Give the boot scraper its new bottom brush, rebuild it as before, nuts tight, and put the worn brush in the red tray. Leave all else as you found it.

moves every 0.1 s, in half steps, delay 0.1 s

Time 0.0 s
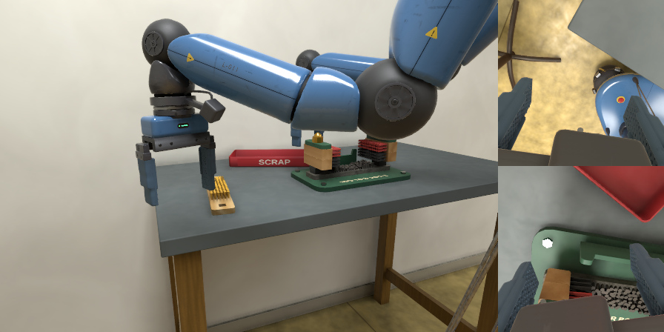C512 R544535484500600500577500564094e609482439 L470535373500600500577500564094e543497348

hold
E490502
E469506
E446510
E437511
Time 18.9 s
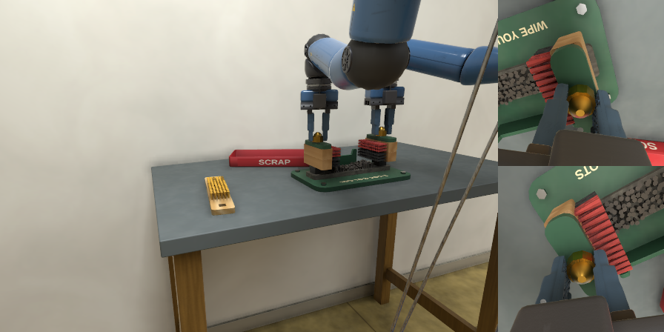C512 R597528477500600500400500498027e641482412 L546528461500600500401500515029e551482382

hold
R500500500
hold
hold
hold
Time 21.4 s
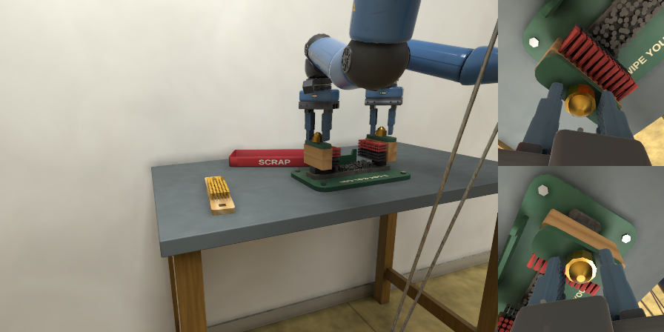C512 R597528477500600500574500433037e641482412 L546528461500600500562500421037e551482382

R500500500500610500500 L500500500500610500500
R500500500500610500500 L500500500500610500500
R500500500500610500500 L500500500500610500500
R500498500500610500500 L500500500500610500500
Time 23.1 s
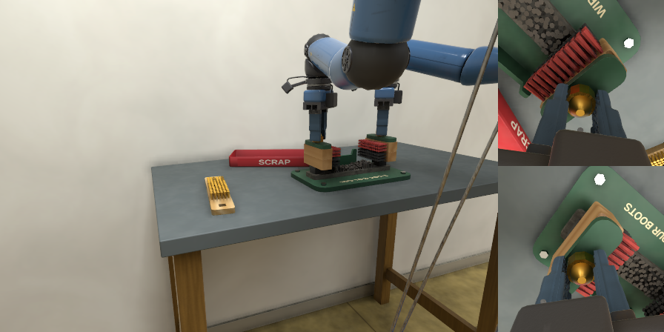C512 R597528478500600500479500402027e641482412 L546528461500600500462500407027e551482382

R499498497498390499500 L501500498500390500500
R499498497498390499500 L501500498500390500500
R499498497498390499500 L501500498500390500500
R499498497498390499500 L501500498500390500500
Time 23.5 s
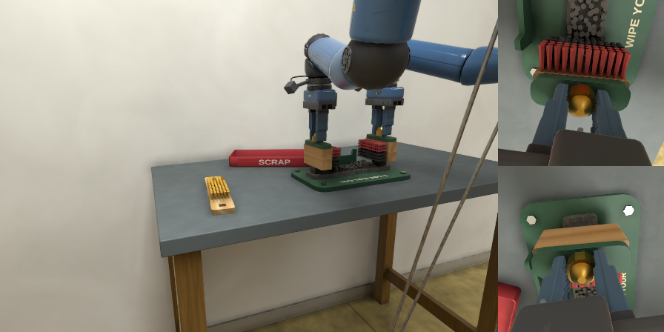C512 R597528478500600500559500419027e641482412 L546528461500600500544500410027e551482382

R499498497498390499500 L501500498500390500500
R499498496498390499500 L501500498500390500500
R499498496500390500500 L501500498500390500500
R499498496500390500500 L501500498500390500500
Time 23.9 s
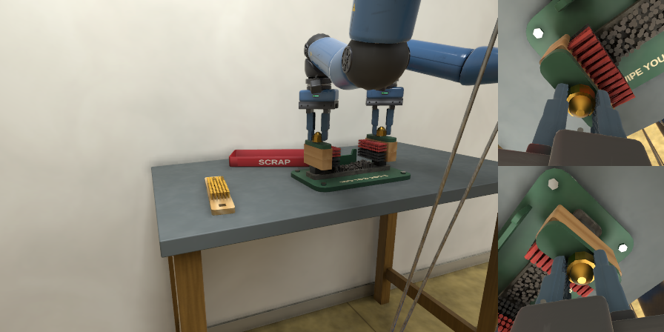C512 R597528478500600500599500489027e641482412 L546528461500600500596500472027e551482382

R501498496500390500500 L501500498500390500500
R501498496500390500500 L501500498500390500500
R501498496501390498500 L501500498500390500500
R501498496501390498500 L501500498500392500500
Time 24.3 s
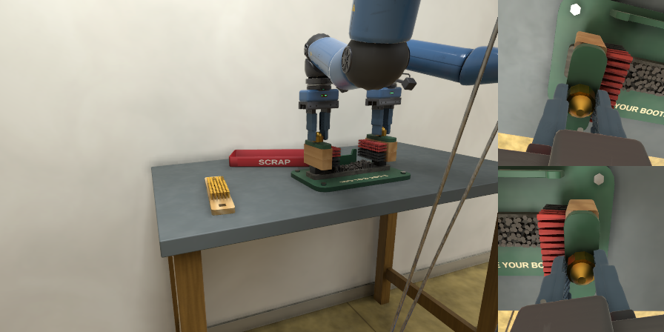C512 R596528478500600500581500558027e641482412 L546528461500600500590500544027e551482382

R501498496500390500500 L501500498500392500500
R503498497500390500500 L501500498500390500500
R503498497500390500500 L501500498500390500500
R503498497500392500500 L501500498500390500500
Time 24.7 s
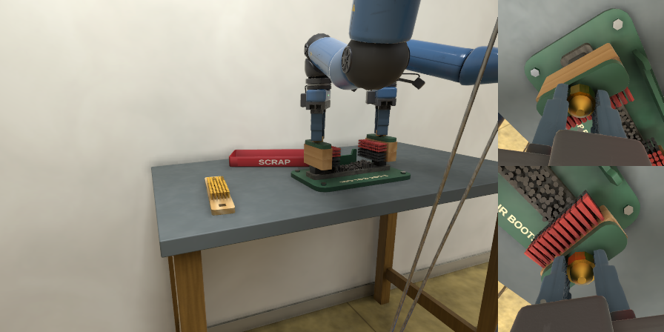C512 R596528478500600500500500600027e641482412 L546528461500600500518500598027e551482382

R503498499500392500500 L501500498500390500500
R503498499500390500500 L501500498500390500500
R503498499500390500500 L501500498500390500500
R503498499500390500500 L501500498500390500500
